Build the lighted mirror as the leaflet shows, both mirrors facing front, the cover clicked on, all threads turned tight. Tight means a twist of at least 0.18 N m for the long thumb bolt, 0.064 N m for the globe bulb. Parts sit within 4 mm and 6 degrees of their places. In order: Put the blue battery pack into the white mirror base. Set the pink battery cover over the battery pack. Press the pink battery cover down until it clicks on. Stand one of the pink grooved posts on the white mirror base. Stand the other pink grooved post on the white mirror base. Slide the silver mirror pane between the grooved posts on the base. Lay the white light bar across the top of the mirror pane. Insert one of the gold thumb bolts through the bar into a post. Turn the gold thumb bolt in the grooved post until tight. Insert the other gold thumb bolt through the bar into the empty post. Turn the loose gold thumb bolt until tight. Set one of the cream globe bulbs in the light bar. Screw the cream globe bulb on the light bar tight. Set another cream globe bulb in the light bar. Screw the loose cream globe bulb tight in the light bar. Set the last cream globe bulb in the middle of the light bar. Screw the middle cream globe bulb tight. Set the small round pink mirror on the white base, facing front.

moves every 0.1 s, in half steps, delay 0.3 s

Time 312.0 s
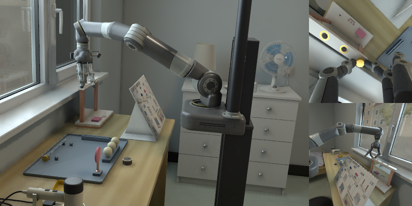C515 R407604737500600500535500406020t500476676i530602674m500520677r470594676e480541670

hold
Rt500507498i500504497m500490497
Rt500502499i500502499m500496499e496506500
R500498500500498500500t500499500i500501500m500501500
Rt500498500m500502500e494512496
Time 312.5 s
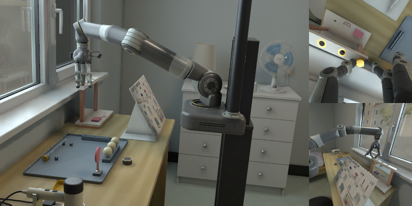C515 R407604737500600501527501404020t500476676i530602674m500520677r470594676e480542669

R502500500500496500500t500497500m500503500
R500502500500478500500t500496500i500499500m500503500
R500500500500454500500i500504498m500503500r500506497
R502498502500428500500t500498500i500510494m500503500r500513494
R502500500500410500500i500515490r500517491
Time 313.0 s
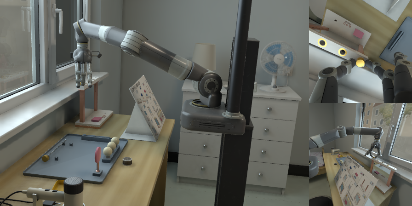C515 R407604737500600501531501405026t500474676i530603674m500523678r470594677e479543669

R500500500500406500500i500514489r500516490
R500498500500410500500m500501500r500513490
R500498500500408500500i500509492r500513490
R500500500500404500500i500509492r500510492
R500500500500402500500i500508494
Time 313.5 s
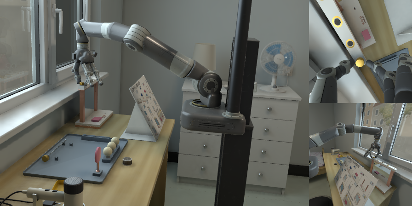C515 R407604737500600500588500452032t500471676i530616665m500526678r470613667e483536673

R500500500500400500500i500506494
R500498500500400500500i500504496r500501499
R500498500500398500500
R500500500500400500500
R500500500500400500500
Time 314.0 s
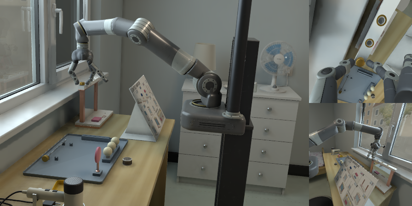C515 R407604737500600500590500543032t500471676i530623659m500527678r470624657e487529679

R500498500500400500500
R502498500500400500500
R500500500500400500500
R500500500498400500500
R500500500498400500500
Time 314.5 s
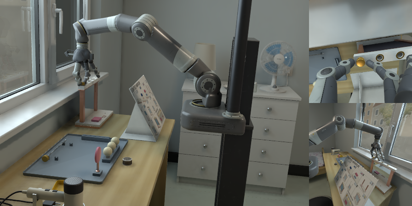C515 R407603737500600500514500599032t500471676i530624657m500527678r470624657e491525685

R500500500500400500500
R500498500500400500500
R500500500500398500500
R500500502500400500500
R502500500500400500500
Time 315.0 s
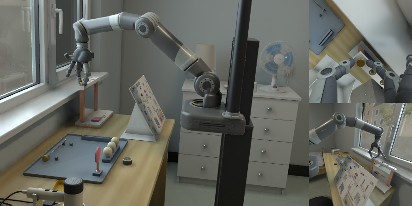C515 R407604737500600500426500567032t500471676i530624657m500527678r470624657e494523692

R500498498500400500500
R500500500500400500500
R500500502500400500500
R500500500500400500500
R500500500500400500500e503500512
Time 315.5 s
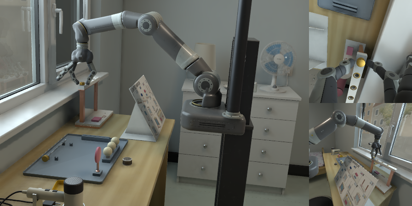C515 R407603737500600500403500477032t500471676i530624657m500527678r470624657e497521697

R502500500500400498500
R500500500500398498500
R500500500500400500500
R500500500500416500500
R500500500500436500500
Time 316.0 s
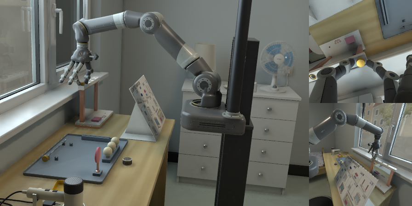C515 R407603737500600501465501406032t500471676i530624657m500527678r470624657e499521701

R500500500500462500500
hold
hold
hold
Rt500505500m500495500
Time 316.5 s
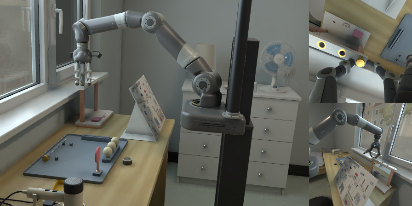C515 R407603737500600501525501403032t500471676i530624657m500527678r470624657e500521704

hold
R500500500500502500500t500505500m500495500
Rt500505500m500495500
R500500500500502500500t500502499m500497499
R500500498500506500500t500505498i500496503m500492497r500496503
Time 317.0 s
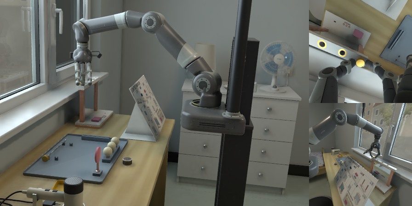C515 R407603737500600501524501403024t500475676i530624657m500523678r470624657e500521704

R500500498500522500500t500508497i500493506m500487495r500493506
R500500500500544500500t500509497i500492506m500486495r500492506
R500500500500572500500t500510497i500492506r500492506
R500500500500592500500i500492506r500492506
R500500500500600500500i500492505r500492505
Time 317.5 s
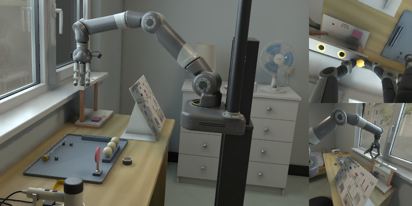C515 R407604737500600501506501400020t500476676i530619662m500520678r470619662e499521703

R500500500500602500500i500492505m500486495r500492505
R500498500500600500500i500492505r500492505
R500498500500600500500i500492504r500492505
R502500500500602500500i500492504r500492505
R502500500500602500500i500493504r500491504
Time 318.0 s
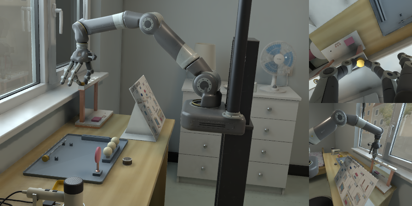C515 R407604737501600500423501436020t500477676i530607670m500520678r470607670e497522699

R502498500500600500500
R502498500500600500500i500496503r500495502
R502500500500602500500
R502500500500602500500
R502498500500602500500e489506471
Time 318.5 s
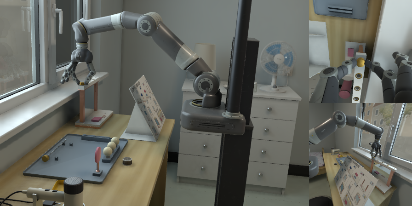C515 R407604737501600499404501528020t500477676i530598675m500521678r470595676e495522694

R502498500500600500500
R502500500500600500500
R502498500500602500500
R502498500500602498500
R502500500500602498500
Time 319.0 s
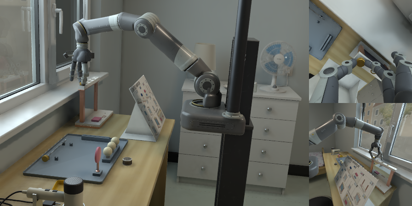C515 R407604737500600499470501595020t500477676i530596676m500521678r470594676e492524687

R502498500500600500500
R504498498500600500500
R502500498500602500500
R502498498500602500500
R502498498500602500500
